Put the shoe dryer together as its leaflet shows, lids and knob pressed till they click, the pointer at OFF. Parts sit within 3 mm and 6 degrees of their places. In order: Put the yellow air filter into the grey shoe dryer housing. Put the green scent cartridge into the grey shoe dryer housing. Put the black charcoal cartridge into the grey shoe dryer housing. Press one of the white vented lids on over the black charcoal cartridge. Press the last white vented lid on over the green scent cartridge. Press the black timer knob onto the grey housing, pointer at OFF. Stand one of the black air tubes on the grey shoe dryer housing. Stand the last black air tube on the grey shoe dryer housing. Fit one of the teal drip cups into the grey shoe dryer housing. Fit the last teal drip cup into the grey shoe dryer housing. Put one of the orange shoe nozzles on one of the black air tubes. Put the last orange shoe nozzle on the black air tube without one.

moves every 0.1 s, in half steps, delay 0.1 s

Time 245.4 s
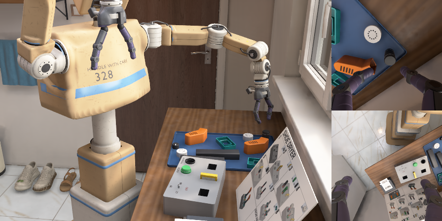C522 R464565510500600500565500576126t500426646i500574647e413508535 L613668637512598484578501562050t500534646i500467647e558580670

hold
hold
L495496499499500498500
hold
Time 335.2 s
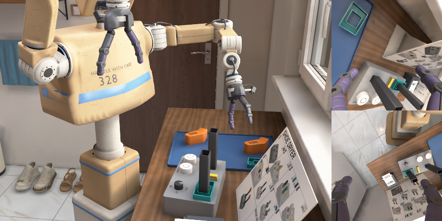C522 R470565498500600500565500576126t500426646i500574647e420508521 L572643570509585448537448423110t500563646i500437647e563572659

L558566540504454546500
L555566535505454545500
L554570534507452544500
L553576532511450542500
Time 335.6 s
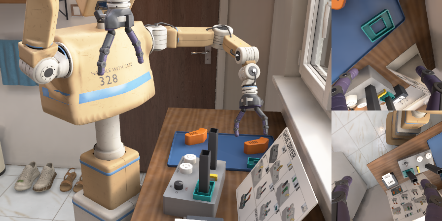C522 R470565497500600500565500576126t500426646i500574647e420508521 L584658579497587451575470441110t500564646i500437647e562579661

L547578526510454538500
L541572518509462532500
L527558510508472521500
L514540504506484510500
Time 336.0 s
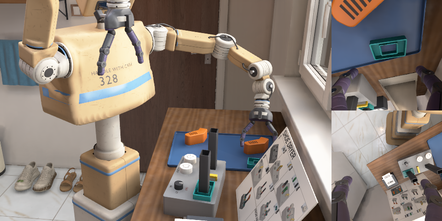C522 R470565497500600500565500576126t500426646i500574647e420508521 L594674584487588454594496466110t500564646i500437647e563587650

L503520501
L498504501500498500500
hold
hold
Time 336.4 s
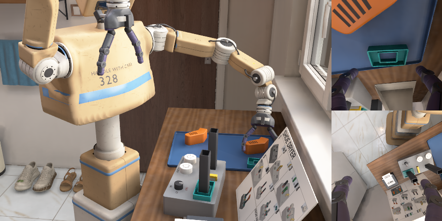C522 R470565497500600500565500576126t500426646i500574647e420508521 L595679584486588455595500470110t500564646i500437647e563591644

L498510497502498499500
L500524493
L498536489502498499500
L496540489
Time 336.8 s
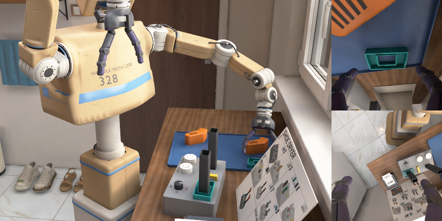C522 R470565497500600500565500576126t500426646i500574647e420508521 L596682583486588455596500471110t500564646i500437647e562592641

L495536491499498498500
L494526494t500493500i500504499
L494514497t500487500i500511499
L496504498
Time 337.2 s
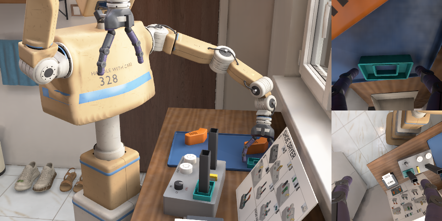C522 R470565497500600500565500576126t500426646i500574647e420508521 L595690581487588455596500472104t500560646i500439647e560598636

L496500500i500512500
Lt500496500i500506500
Lt500497501i500517500
Lt500484501i500534497
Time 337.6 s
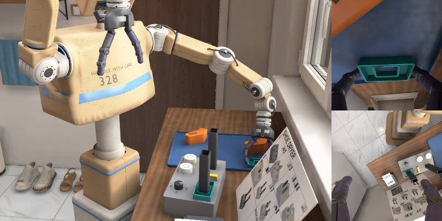C522 R470565497500600500565500576126t500426646i500574647e420508521 L595691581487588455596500472088t500552646i500447646e560599635

Lt500472498i500547491
Lt500470498i500543492
L496486500t500464494i500547488
L496468500t500464495i500546489
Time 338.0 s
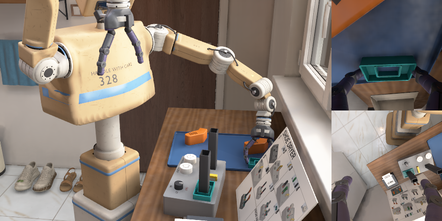C522 R470565497500600500565500576126t500426646i500574647e420508521 L596690581487588455596499472085t500554646i500452646e560599635

L495440499503492501500t500468496i500545489
L489412497507480500500t500470497i500543491
L483390494510464501500t500473497i500540492e516438560
L473380490513454502500t500475498i500537494
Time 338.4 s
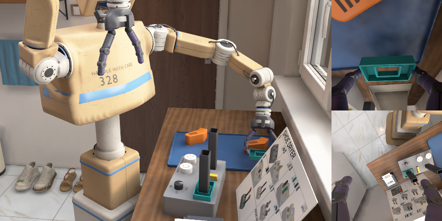C522 R470565497500600500565500576126t500426646i500574647e420508521 L595677580492590457598500482085t500553646i500451646e562592643

L464382482511446503500t500477499i500534495
L454386476511442503500t500478499i500532495
L444394470510438501500i500531496
L432400463507436500500t500479499i500530496e503448461
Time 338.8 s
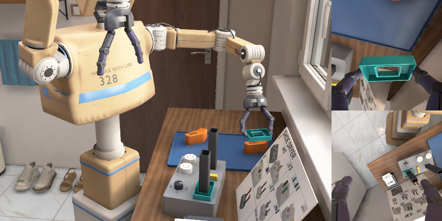C522 R470565497500600500565500576126t500426646i500574647e420508521 L588653577507593463598501522085t500553646i500451646e564581652

L421410455503434498500e499426434
L412424451502434496500t500478499i500532495e490412407
L407438450501436495500t500476499i500533495e473402386
L400450447499438494500e451394371
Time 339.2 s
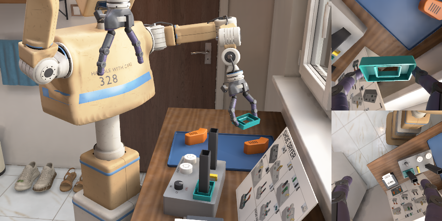C522 R470565497500600500565500576126t500426646i500574647e420508521 L572636568525593472577498564085t500553646i500451646e563567641

L395464445496440493500e428400359
L392478445493442492500e405418356
L402494450493450492500e398442374
L422508462494462494500e406468402
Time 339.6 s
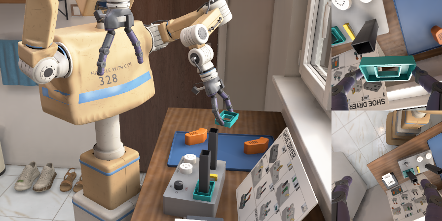C522 R470565497500600500565500576126t500426646i500574647e420508521 L552630556540590483544498590085t500553646i500451646e549546613

L446516474495476496500e429484433
L469520486497488499500e458498459
L486516496498494501500e482504480
hold
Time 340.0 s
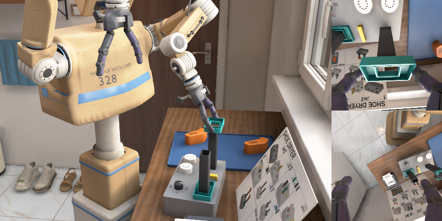C522 R470565497500600500565500576126t500426646i500574647e420508521 L542634551545588487529499596085t500553646i500451646e534542597

L498500504
L498498504500502500500
hold
hold
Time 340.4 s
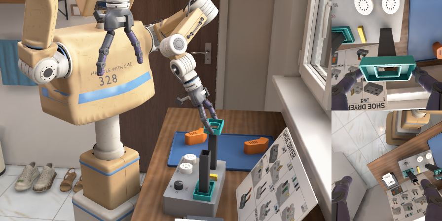C522 R470565497500600500565500576126t500426646i500574647e420508521 L542635551545588487529499596085t500553646i500451646e533542596

L497500502e495498499
L497504502497500499500e491496496
L498506504e490496494
L498506504e493498495
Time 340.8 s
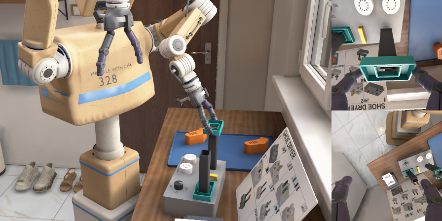C522 R470565497500600500565500576126t500426646i500574647e420508521 L541635551546588486529500596085t500553646i500451646e532541596

L499506503
L499506503500500500500
L499508503
L499508503
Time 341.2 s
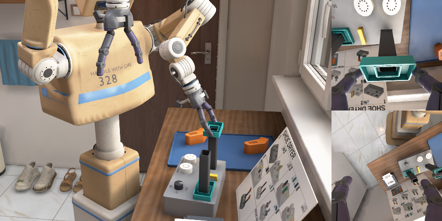C522 R470565497500600500565500576126t500426646i500574647e420508521 L541637551546588486529500596085t500553646i500451646e531541595

L499508503
L499506503
hold
hold
